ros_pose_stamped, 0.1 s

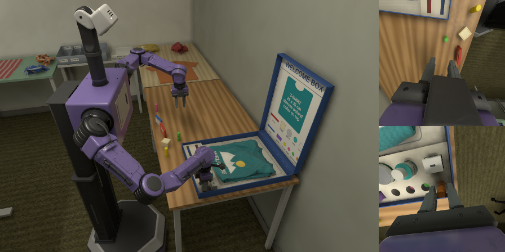R 495 -125 59, 0 0 -100, 24 -97 0, 29. L 372 321 261, 0 0 -100, -99 -16 0, 33. Base. Camera 428 -966 1056, 0 80 -59, 100 0 0
right_pose: {position: {x: 0.4950, y: -0.1251, z: 0.0593}, orientation: {x: 0.993, y: 0.121, z: 0.000, w: 0.002}}
right_gripper: {position: 0.0287}
left_pose: {position: {x: 0.3715, y: 0.3213, z: 0.2613}, orientation: {x: -0.763, y: 0.647, z: 0.001, w: 0.001}}
left_gripper: {position: 0.0335}
base: {forward: 0.0000, left: 0.0000, turn_left: 0.000}

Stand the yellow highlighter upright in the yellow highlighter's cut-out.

right_pose: {position: {x: 0.4951, y: -0.1251, z: 0.0732}, orientation: {x: 0.993, y: 0.121, z: 0.000, w: 0.002}}
left_pose: {position: {x: 0.3715, y: 0.3211, z: 0.2613}, orientation: {x: -0.763, y: 0.647, z: 0.001, w: 0.001}}
base: {forward: 0.0001, left: 0.0000, turn_left: 0.000}
